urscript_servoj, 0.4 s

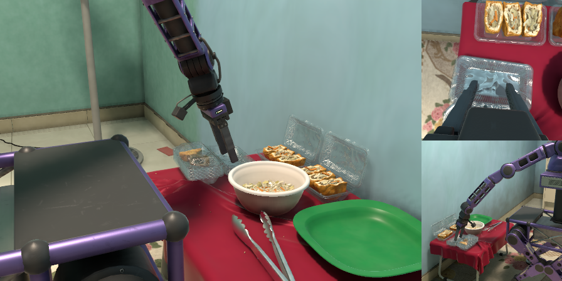R joints -29 110 17 28 -48 31 62, 588 325 48, 33 -1 -95, -2 -100 0, 51. Torso joints 5. Camera 161 -570 434, 37 87 -33, 92 -39 -1
servoj([-0.5089, 1.9257, 0.2898, 0.4882, -0.8367, 0.5481, 1.0763])
rq_move(94)
set_torso([0.005])

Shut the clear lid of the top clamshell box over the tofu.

servoj([-0.5135, 1.8962, 0.2613, 0.5528, -0.8484, 0.5187, 1.1263])
